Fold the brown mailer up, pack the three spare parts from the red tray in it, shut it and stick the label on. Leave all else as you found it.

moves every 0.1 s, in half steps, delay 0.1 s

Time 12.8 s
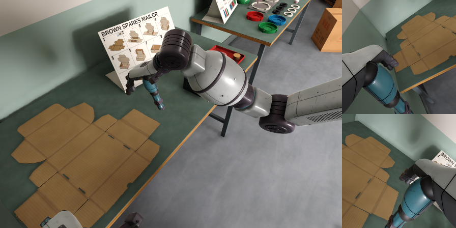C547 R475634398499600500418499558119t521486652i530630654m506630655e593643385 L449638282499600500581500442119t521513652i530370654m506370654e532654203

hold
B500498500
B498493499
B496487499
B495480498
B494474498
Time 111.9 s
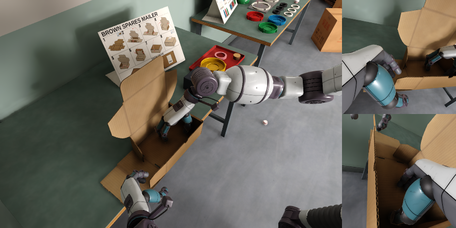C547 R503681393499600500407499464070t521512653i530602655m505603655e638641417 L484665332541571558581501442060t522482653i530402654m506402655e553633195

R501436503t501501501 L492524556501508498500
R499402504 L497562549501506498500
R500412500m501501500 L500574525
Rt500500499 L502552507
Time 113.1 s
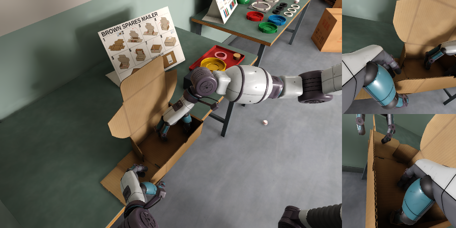C547 R502681393499600499407498464070t522512653i530603655m506603654e638641417 L482674341544571556578501438060t522482653i530402654m506402655e549637204

hold
R502522501t500501501
hold
R504522501500498500500m499501500
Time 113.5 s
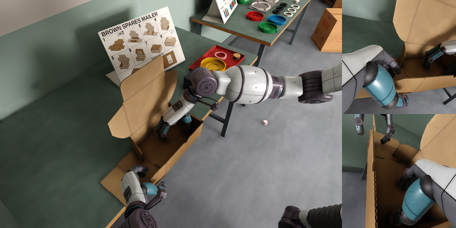C547 R502681393499600499407499464070t521512653i530603655m506603654e638641417 L483675341544571556579500438060t522482653i530402654m506402655e549637204

Rm499502500
Ri500500499
R502524501 L494498504
L494496506
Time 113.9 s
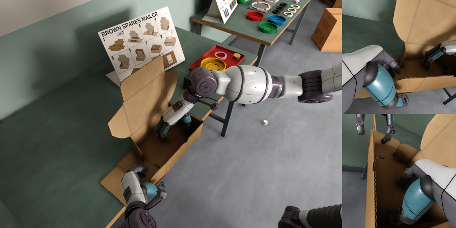C547 R503681393499600500407499463070t522513653i530604654m505603654e637641418 L483675341544571556579500438060t522482653i530402654m506402655e549637204

hold
Ri500500501
hold
Rm501502501
Rt499501500i501500500 L495500503
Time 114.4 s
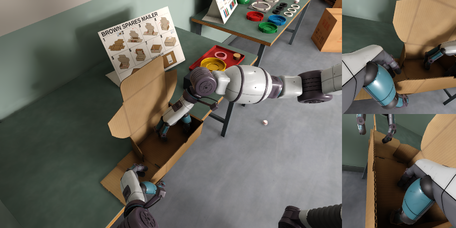C547 R502681393499600500407499463070t522513653i530603654m505603654e637640418 L482674341544571556579500438060t522482653i530402654m506402655e548637204

L480500517
Rm500501501 L462500534
L454500551
L460502559
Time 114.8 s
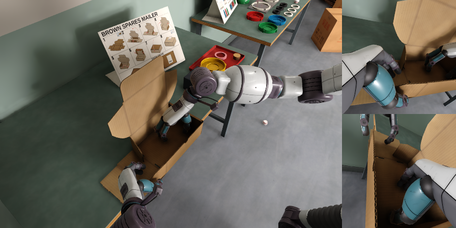C547 R502681393499600500407499463070t522513653i530603654m506604654e637641417 L479674344544570556579501438060t522482653i530402654m506402655e546638208

L482502563
Rm500501501 L500502565i500501500m500502500
L515500557i500505500m500505500
L521500547m500505500
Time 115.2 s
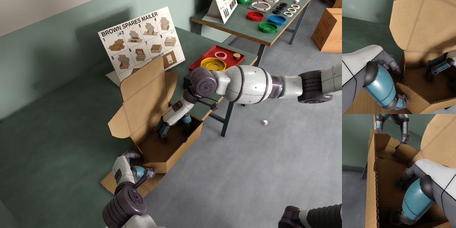C547 R502681393499600500407499463071t522512653i530603654m506603654e637641417 L474674356544570556578500438061t521483653i530402654m506402655e540641219

Ri500501500 L526502538i500504500m500505500
Ri499501501 L526502536t501496500i500501500m500501500e517514526
Rt499502501 L526502536t502484499i500508499m500504499
L523500535t503473496i500515498m500507498
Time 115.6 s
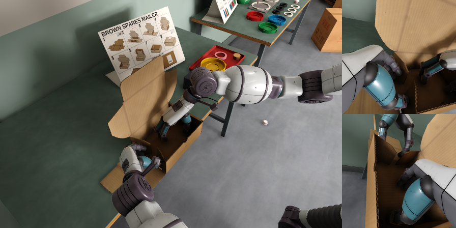C547 R502681393499600500407499463071t522512653i530603655m506603654e637640417 L479674364544571556578500438055t521482653i530407654m506408655e542644224

Rm500501501 L524504531t503471494i500518496m500511497
L520502529t502480495i500513497
Rt499502500m500499500 L514502521t500498500i500500501m500499500
Rt500507499i500497499m500497499 L506502513t499523505i500481504m500485502
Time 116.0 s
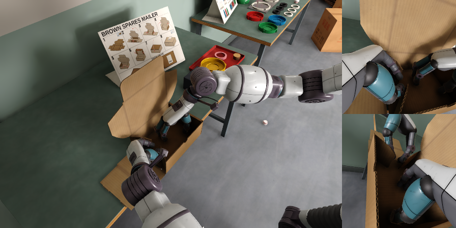C547 R502680393499600500407499463070t522513654i530603655m506603655e637640417 L484674370544570556579501438010t523452648i530425651m506417652e544646228

Rt500512499i500494499m500496499 L502502507t499534505i500472504m500477503
Rt500513499i500493499 L502502507t499536504i500476502m500480502
Rt500510500m500499500 L504502508t499529500i500478499
Rt500507500i500496500m500501500 L502502507t499522499i500489499m500494500
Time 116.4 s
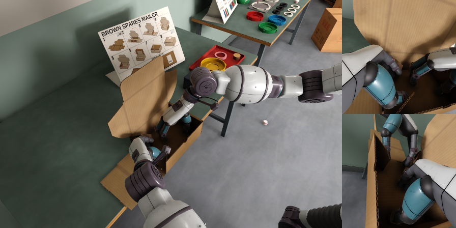C547 R503681393499600500407499463067t522513653i530602654m506600654e637640417 L485674372543570556579501438060t522480653i530401655m506398655e544647230

Rt500505500i500498500 L502502507t499515499i500496500m500496500
Rt500503500i500499500m500502500 L501502504m500499500
Rt500502500i500501500 L503502505t500495501i500505501m500502500
L504504508t502480501i500511500m500506499
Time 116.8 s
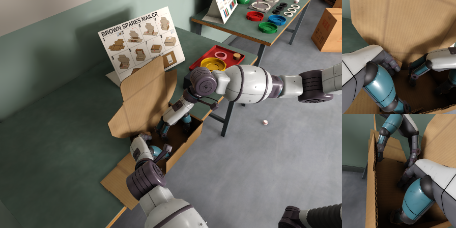C547 R503681393500600500407499463067t522513653i530600654m506601654e637640417 L486674373544570556579501438089t520501653i530391655m506392655e545647230

Rt500502500m500502501 L504504508t502468499i500517499m500509499
Rt500501500 L502502507t502470497i500517498m500508498
Ri500502500 L501502504t501484498i500507499m500503500
Lt500503500i500496500m500497500
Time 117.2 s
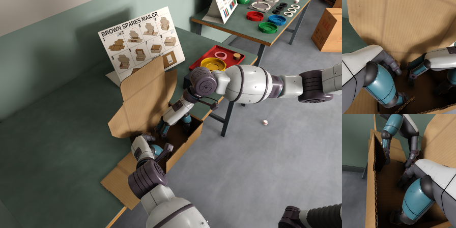C547 R503681393499600500407499463067t522513653i530600654m506601654e637640417 L487674374543571556579501438047t522472652i530408654m506401653e545648231

Lt499513502i500490501m500494501
Lt499515502i500490501m500494501
Lt500512501i500492501m500495501
Lt500509500i500495500
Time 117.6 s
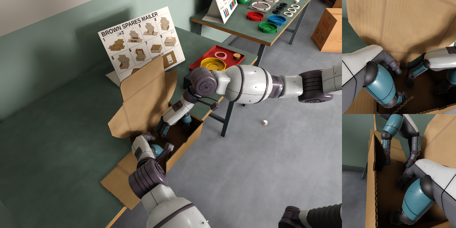C547 R503681393499600500407499463068t522513653i530601654m506601654e637640417 L487674374543570556579501438057t521477653i530401654m506398654e545648231

Lt500507500i500496500m500497500
Lt500506500i500497500
L499504502
Lt500504500m500498500
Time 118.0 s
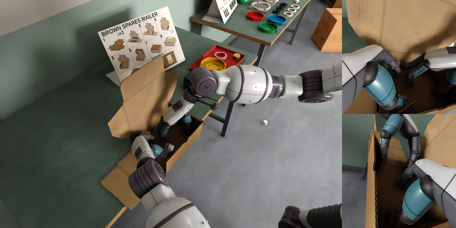C547 R503681393499600500407499463068t522513653i530601654m506601654e637640417 L487674374543570556579501438070t521486653i530396655m506395654e545648231

Li500499500
hold
hold
L474502471t500502500i500499500
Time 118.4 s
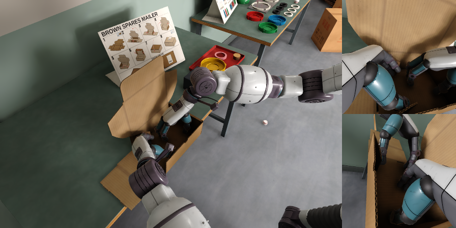C547 R502681393499600500407499463068t522513653i530601654m506601654e637640417 L487674374543570556579501438074t521488654i530394655m506394654e545648231

L450500440t500504500i500497500m500497500
L431498419t500509500i500492500m500491500
L436498419499500502500t500514500i500488500m500487500
L450494415503502511500t500513500i500488500m500488500
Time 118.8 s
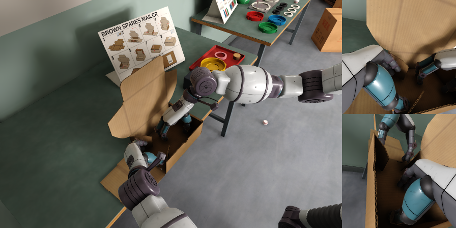C547 R502681393499600500407499463068t522513653i530601654m506601654e637640417 L480674364543571556579501438081t521492654i530391655m506391654e542644224

L469490414506506521500
L488492419510508528500
L500496429511510533500
L509504438512510533500
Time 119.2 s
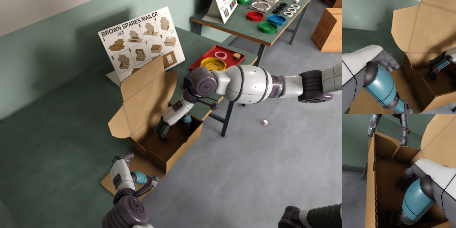C547 R502681393499600500407499463068t522513653i530602654m506601654e637640417 L473671347536574557576513436105t521505654i530379655m506379654e543638210

L514504444512512533500
L515510446512512533500
L515510448512510533500
L516516449512510533500
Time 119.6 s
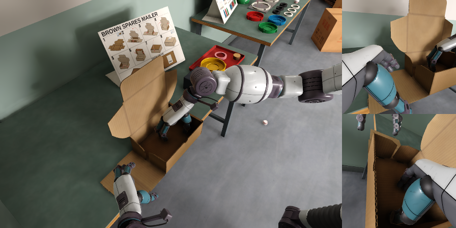C547 R502681393499600500407499463068t522513653i530602654m506601654e637640417 L475672335522576561565535432106t521505654i530379655m506379654e552635199

L518518449512512533500
L518522451512512533500
L515524452512512533500
L515532452512512533500
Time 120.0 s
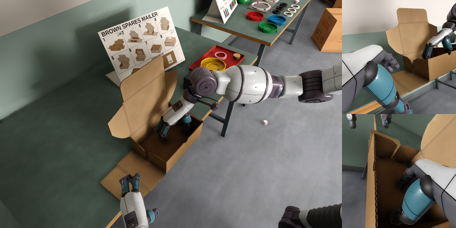C547 R502681393499600500407499463068t522513653i530602654m506601654e637640417 L478674325508574566548555432106t521505654i530379655m506379654e568639197

L516536450512512533500
L516544450512514533500
L513554452513514531500
L507574452512516529500
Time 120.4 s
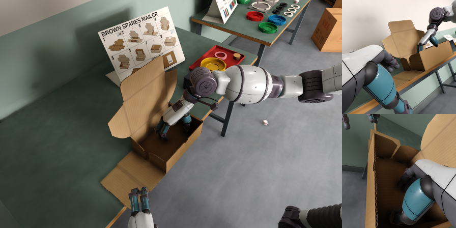C547 R502681393499600500407499463068t522513653i530602654m506601654e637640417 L481680314496569572528570434106t521505654i530379655m506379654e582646204

L503592457511516525500e496522545
L495604471507512517500e475520546
L487604488504508508500e462518547
L476572509501504503500e456514540
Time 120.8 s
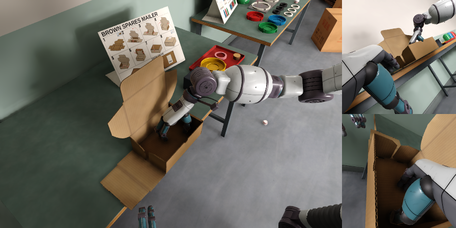C547 R502681393499600500407499463068t522513653i530602654m506601654e637640417 L481696306491562578508579439106t521505654i530379655m506379654e584651213

L465534523
L459510531
L460508527
L473506519
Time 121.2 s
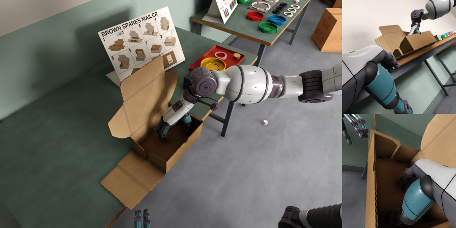C547 R502681393499600500407499463068t522513653i530602654m506601654e637640417 L475706309491560579506580440106t521505654i530379655m506379654e575653221

hold
L499502502498500499500
hold
hold
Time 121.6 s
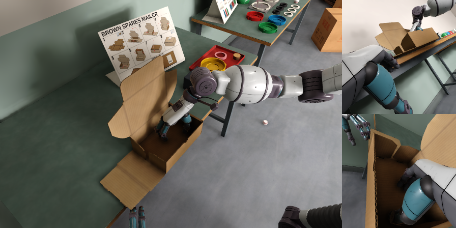C547 R502681393499600500407499463068t522513653i530602654m506601654e637640417 L472706311492561579506579439106t521505654i530379655m506379654e572654223

L500482500
L498460499m500502500
L494440504t500501500i500499500m500501500
L489432509500502500500t500494501i500503500m500502500
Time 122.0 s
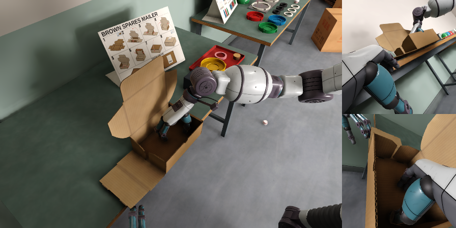C547 R502681393499600500407499463068t522513653i530602654m506601654e637640417 L472702311492561578506579439105t521505654i530379655m506379654e573653221

L488428517498506499500t500484502i500510501m500505500e483486474
L491428522496512499500t500481502i500512502m500506500e469480471
L493428527496514499500t501477500i500515501m500508500e462480475
L495428530496516499500t501482499i500512500m500507500e458480480
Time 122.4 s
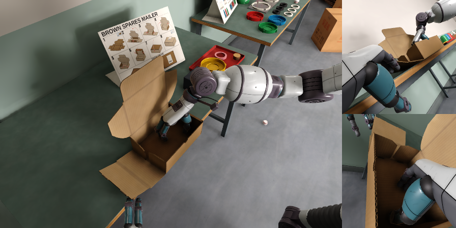C547 R502681393499600500407499463068t522513653i530602654m506601654e637640417 L471688313495563578503578437086t521492655i530387656m506386654e571650216

L496432539496518501500t501485498i500511499m500506500e449482488
L496436551494522500500t500488497i500511498m500510499
L496438558494522500500t499517499i500493499m500499500
L498440558494522500500t499511499i500498499m500506500
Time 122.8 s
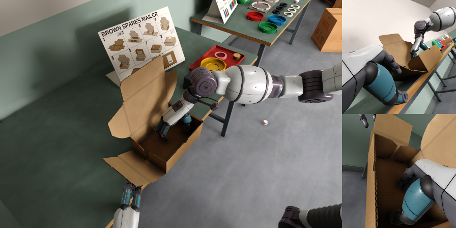C547 R502681393499600500407499463068t522513653i530602654m506601654e637640417 L471674320504566575495575435053t522472654i530403655m506396654e561646213

L503452558494522500500t499514500i500494500m500500501
L506464559491520501500t500503499i500500499
L510474560491518501500t500504500i500496500m500497500
L510476562494516500500t500501500i500498500m500499500
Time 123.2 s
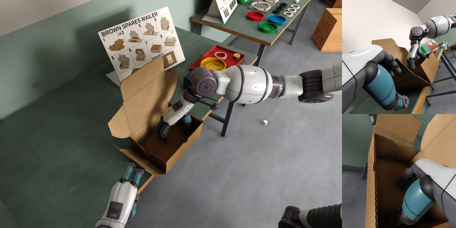C547 R502681393499600500407499463068t522513653i530602654m506601654e637640417 L472664332515569570485572432067t521486653i530399655m506398655e548643216

L500482573500516500500i500497500
L488490589507518498500t500498500i500501500m500502500e445502579
L483498598509518497500t500496500i500502500m500501500
L486498596508518496500t500492500i500505500m500502500
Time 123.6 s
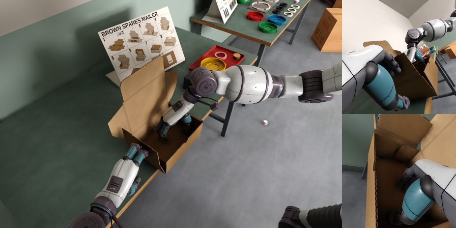C547 R502681393499600500407499463068t522513653i530602654m506601654e637640417 L473660346523570568477572434069t521487653i530398654m506397655e538643227

L497502575501516498500t501486499i500508499m500504499
L508504553495516503500m500505499
L517510539490516505500t500504500i500496500m500501500
L518510537490518505500t499508501i500494501m500500501
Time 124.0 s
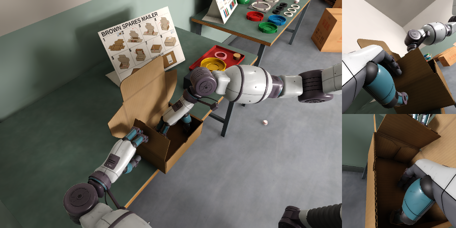C547 R502681393499600500407499463068t522513653i530602654m506601654e637640417 L472660361532568566470573439050t522474652i530406654m506401654e529642242

L513512531487516508500i501491502
L509512526482516511500m500501500
L506512521479514512500
L505512518479514514500t500498500i500501500m500502500
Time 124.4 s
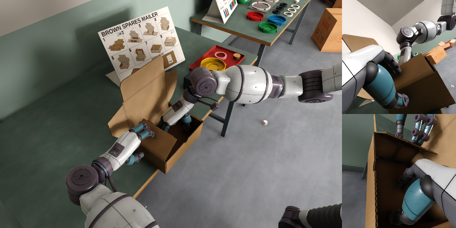C547 R502681393499600500407499463068t522513653i530602654m506601654e637640417 L475662366535575556459566437061t521482653i530400655m506402655e523639248

L505514516478510516500t500497499i500501499m500500501
L504510514476508517500t501491499i499505499m500502500
L505512512475506519500t501483498i499510499m500505499
L503512511475506519500t501481498i500512499m500506499
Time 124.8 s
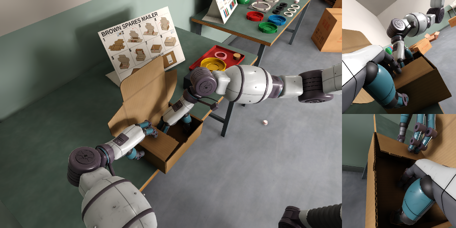C547 R502681393499600500407499463068t522513653i530602654m506601654e637640417 L477664369531586541448551432056t522479653i530401655m506404654e517635250

L503514509476504517500t501482497i500512499m500508499
L503514509478500516500t501489498i500504499m500505499
L505516510481500515500t500493499i500502500m500504500
L505520510481500515500t500499500i500497500m500501500
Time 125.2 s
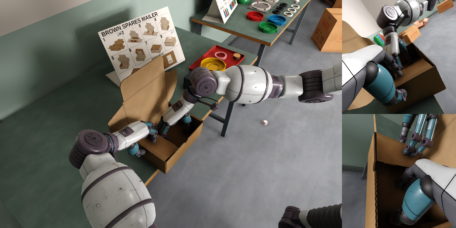C547 R502681393499600500407499463068t522512653i530602654m506601654e637640417 L476666369520595525441532426036t522468652i530413654m506410653e513631251

L505524510484500512500t499502501i500496501m500500501
L503528509489500507500
L500528506492500504500t500498500m500499501
L499526504494500504500t501494499i500502500m500502500
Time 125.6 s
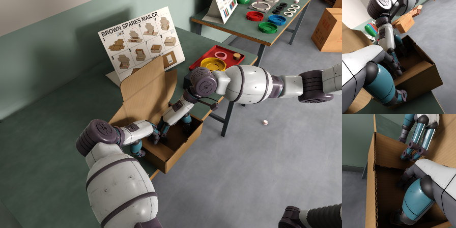C547 R503681393499600500407499463068t522513653i530602654m506601654e637640417 L477669370511598515439519423042t521471653i530409654m506409654e511629252

L499526502494500504500e498496499
L499528502495500503500
L497532501495500503500m500502500
L499532502t500494499i500502499m500502500
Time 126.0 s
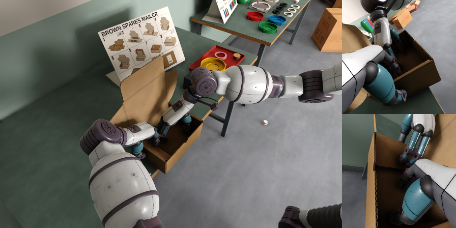C547 R502681393499600500407499463068t522513653i530602654m506601654e637640417 L477673369508599511438514422039t522469652i530411654m506410654e510628252

L497522501497498501500t500493499i500503499m500503500
R502516501 L496512501497498501500t500493499i500503500
R502484501 L494508500495498503500t501492499i500503500
R503446497497502501500t500500501 L494508500495496503500t501492499i500504500m500503500
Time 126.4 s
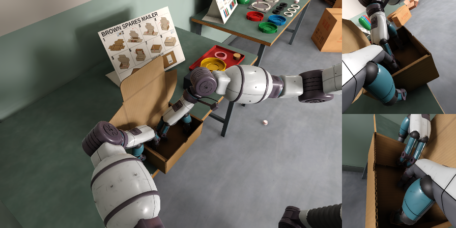C547 R503681393499600500407499463068t522513653i530602654m506601654e637640417 L476677369507599509439511422034t522467652i530413654m506412654e510629252

R507410490489508501500t500493501i500507502m500507501 L494504498497496503500t501492498i500505499m500504499
R517402478480514498500t500481501i500518502m500519501 L497502497497496503500t500492499i500506499m500506499
R522420469472518495500t500477499i500525499m500525500 L497504495t501492499i500506499m500506499
R519440468468520494500t500480498m500520499 L497504497497498501500t501492499i500506499m500506499
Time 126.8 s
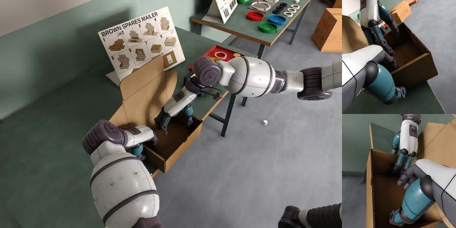C547 R504666391499600493405497468084t522506655i530611656m506610656e638638419 L475678369504600506440507420025t522461651i530416654m506415654e510628252

R516458469464522493500 L497504497496496501500t501490498i500507499m500506499
R514464471464524493500i500503499 L497504497495496503500t501488497i500508498m500507498
R514468471466524493500e512524468 Lt501487496i500509498m500508498
R514472469466522493500e512526464 Lt501485496i500509498m500508498
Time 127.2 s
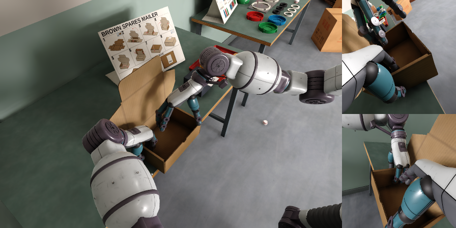C547 R508655384500596471401495484119t522487652i530629654m506630655e640641416 L474677368503600503442504419023t522461652i530418654m506416654e509628252

R512476468466522493500 L501504498t501484495i500509498m500508498
R510478470466524493500 Lt502483495i500509498
R510480470466524493500 Lt502482494i499510497m501509497
R508484467466522493500
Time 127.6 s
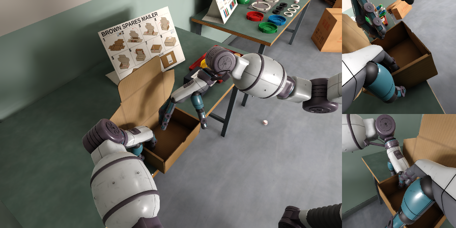C547 R510648377498587450400498501119t522486652i530630653m506630655e643646409 L474677368502600503442504419022t522460652i530419654m505418654e509628252

R508486467466522493500 Lt502480494i499511497
R506486468466524493500
R507488466466524493500 Lt502478493i500512497m500510497
R507490466466522493500
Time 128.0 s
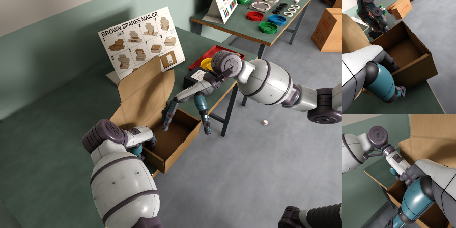C547 R512644370492573432402505517119t522486652i530630653m506630655e647651400 L474678368502600503442504419021t522460652i529419654m506418654e509628252

R505492464466522493500 Lt502477492i500514496m500511496
R501492465466524493500 Lt503476491
R500494462466524495500
R500496462468524494500
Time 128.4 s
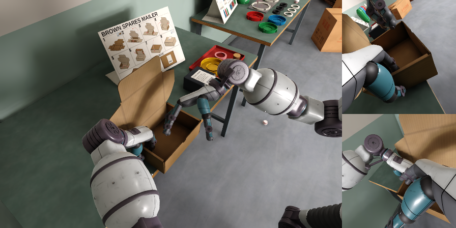C547 R512641363483556419406515530119t522486652i530630653m506630655e651656388 L474678368502600503442504419020t522460652i530420654m506419654e509628251

R498498461468522494500e526514452
R494498460468524494500e528510465
R491504462466524493500e532506479 Lt502476491i500513496m501510496
R487506456466524495500e530504484
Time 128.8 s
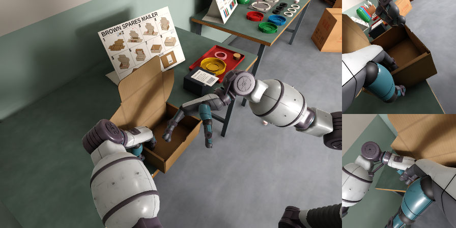C547 R511639355471538412412526540119t522486652i530630653m506630655e655659378 L474678368502600503442504419017t522458652i529422653m506420653e509628252

R479508455466524495500e523502493
R468514456468524496500e511502487
R446524464470520495500e484502491
R431528474476516496500e463498509
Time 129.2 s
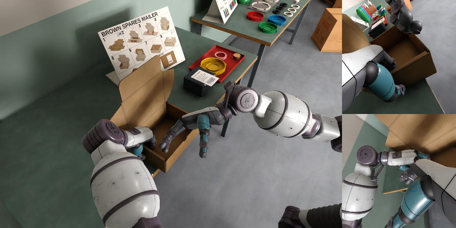C547 R507640346457518411421540546119t522486652i530630653m506630655e660660375 L474678368502600503442504419013t523456651i530423653m506422653e509628252

R445522487486510498500e469496517
R478512497 Li500512496m500509497
hold
hold
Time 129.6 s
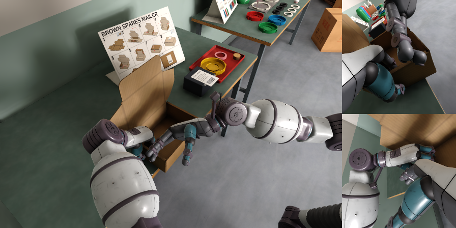C547 R496643342451509413425547547119t522486652i530630653m506630655e654660377 L474678368502600503442504419011t523455651i530424653m506423653e509628252

hold
hold
hold
R497500501 L501500498
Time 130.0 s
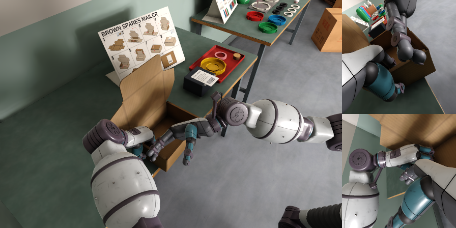C547 R497643342451509413425547547119t522486652i530630653m506630655e655660377 L474678368502600503442504419006t523452650i530426652m506425652e510628252

Lt501481493m500507498
hold
L500500500
Li499511497m500508497
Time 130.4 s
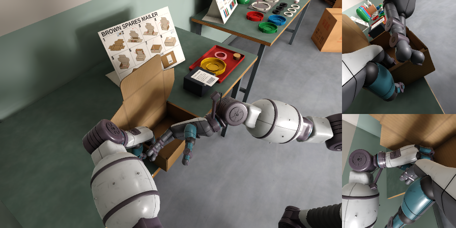C547 R496643343451509413425547547119t522486652i530630653m506630655e654660377 L474678368502600503442504419004t523450650i530426652m506426653e510628251

hold
hold
Lt501481493i500512497m501509497
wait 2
Lt501479492i500513495m500510496
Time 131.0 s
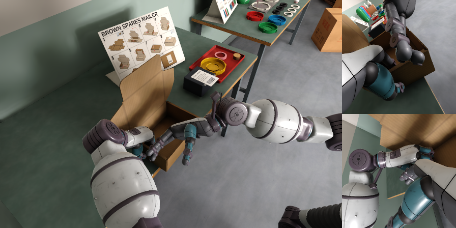C547 R496643343451509413425547547119t522486652i530630653m506630655e654660377 L474678368502600503442504419004t522451651i530427653m506426653e509628251

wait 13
Lm501511495
hold
hold
hold
hold
hold
hold
R497514516500492500500
R495528530497486501500 Lt500484494i499509497m501509496
R495536530 Lt500488496i499506498m501508497
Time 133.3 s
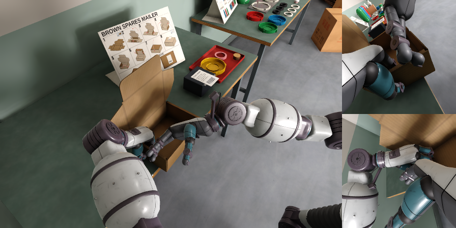C547 R496645344454509412424547545119t522486652i530630653m506630655e654659379 L474678367502600503442504419004t522451651i530427653m505427653e509628251

R500536515 Lt499491497i500504499m501507497
R502532501 Lt499493498i500503500m500506498
R501530498 Lt499494498i500502500m500505498
R501536498m498503499 Lt499495499
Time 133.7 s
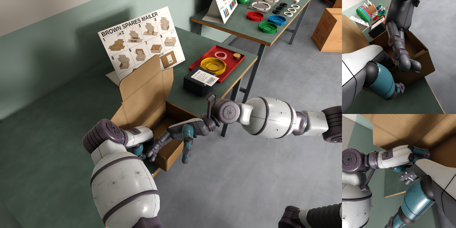C547 R496650347456508410422546542119t522486652i530630653m508628655e654658385 L474678368502600503442504419005t522452652i530426654m506426654e509628251

R500542500 Li500501499m501505498
R500548500m495508498 Li500502499
R498552499m493511498
R497548501m490514497 Lt502494498i500501500
